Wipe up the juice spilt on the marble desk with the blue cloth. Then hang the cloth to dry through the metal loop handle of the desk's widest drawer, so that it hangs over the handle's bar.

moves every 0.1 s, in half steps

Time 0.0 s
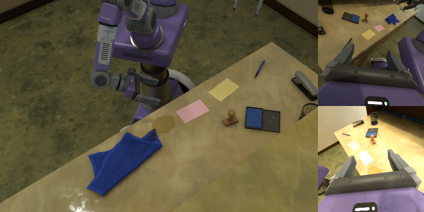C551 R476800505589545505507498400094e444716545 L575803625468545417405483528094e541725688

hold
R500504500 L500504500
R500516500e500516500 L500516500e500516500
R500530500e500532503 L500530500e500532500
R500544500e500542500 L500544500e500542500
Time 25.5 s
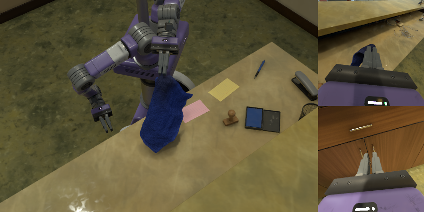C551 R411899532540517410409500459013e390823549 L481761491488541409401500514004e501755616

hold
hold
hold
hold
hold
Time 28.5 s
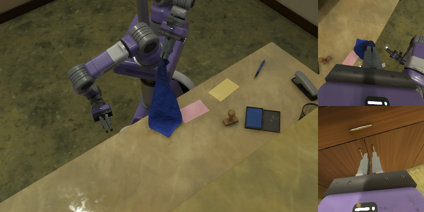C551 R411899532540517410409500459013e390823549 L481782534462574444417500556004e527751637

L454490533502518501500
L450484530500516500500
L446474521500516500500
L440462512499516502500
L440448497498512503500e473500472
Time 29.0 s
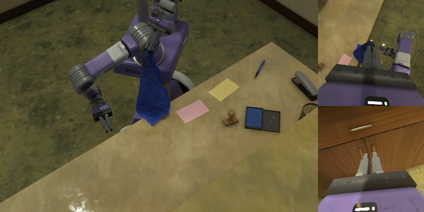C551 R411899532540517410409500459013e390823549 L466775540454573450426500567004e525750636

L443438486495508504500e466504462
L443432479494506505500e458502460
L444430475495506506500
L442434473494508505500
L441448472492510504500
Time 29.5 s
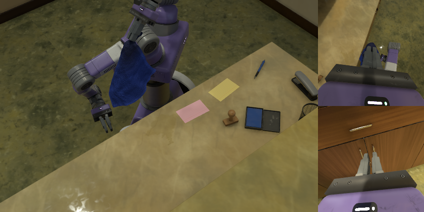C551 R411899532540517410409500459013e390823549 L450757534448569449430500572004e511750625

L452494471491512498500
L465544470489516494500
L479570474490516493500
L487578480492516491500
L491580483492516491500
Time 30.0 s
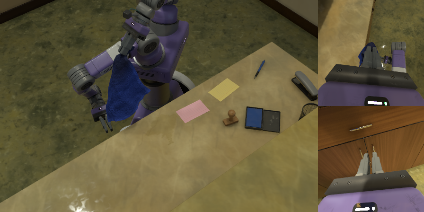C551 R411899532540517410409500459013e390823549 L442771527445568451441510580004e508756618

L493580482492516491500
L493580482492514491500
L491578483493514490500
L489576484493514490500
L492572484492514491500
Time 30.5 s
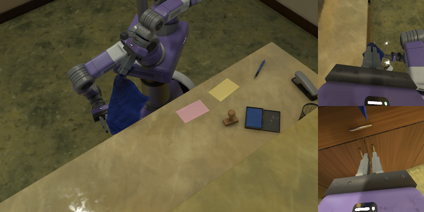C551 R411899532540517410409500459013e390823549 L440793522445570453453521586004e512765612

L494556488495510494500
L496534492495506496500
L497516498497504498500
hold
hold
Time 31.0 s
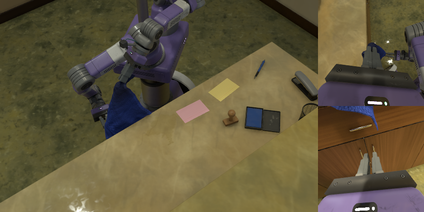C551 R411899532540517410409500459013e390823549 L439799521445570454457524587004e512769610

hold
hold
hold
hold
hold
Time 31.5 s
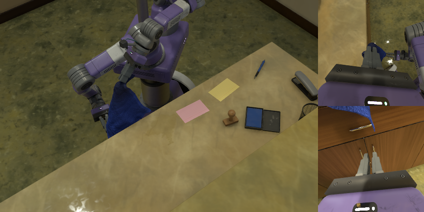C551 R411899532540517410409500459013e390823549 L439799521445570454457524587004e512769610

hold
hold
hold
hold
hold
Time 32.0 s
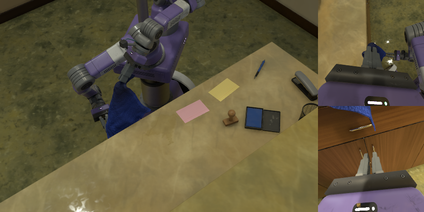C551 R411899532540517410409500459013e390823549 L439799521445570454457524587004e512769610

hold
hold
hold
hold
hold
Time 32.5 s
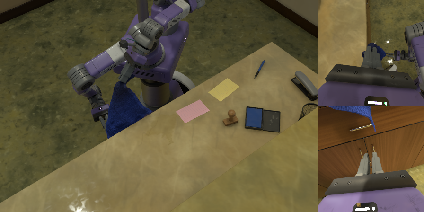C551 R411899532540517410409500459013e390823549 L439799521445570454457524587004e512769610

hold
hold
hold
hold
hold
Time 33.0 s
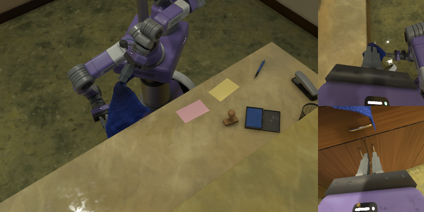C551 R411899532540517410409500459013e390823549 L439799521445570454457524587004e512769610

hold
hold
hold
hold
hold
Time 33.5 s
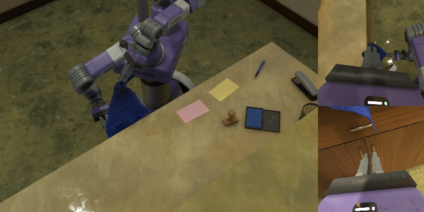C551 R411899532540517410409500459013e390823549 L439799521445570454457524587004e512769610

hold
hold
hold
hold
hold
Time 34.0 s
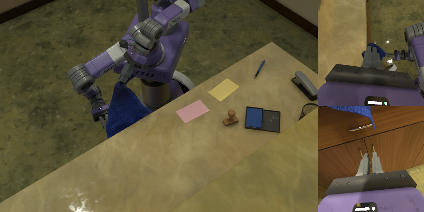C551 R411899532540517410409500459013e390823549 L439799521445570454457524587004e512769610

hold
hold
hold
hold
hold
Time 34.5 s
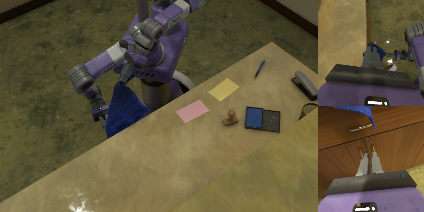C551 R411899532540517410409500459013e390823549 L439799521445570454457524587004e512769610

hold
L511502496
L522502491
L534504488
L541506486
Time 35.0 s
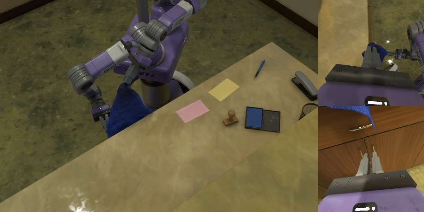C551 R411899532540517410409500459013e390823549 L445800519445570454457524587004e514770610

L545506484
L545506484
L545506484
L544506486
L535504487
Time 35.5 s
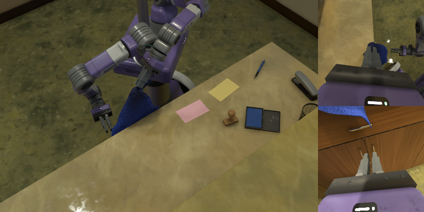C551 R411899532540517410409500459013e390823549 L457802514445570454457524587004e518775609

L524504491
L512502497
L506500499
L500500500
hold
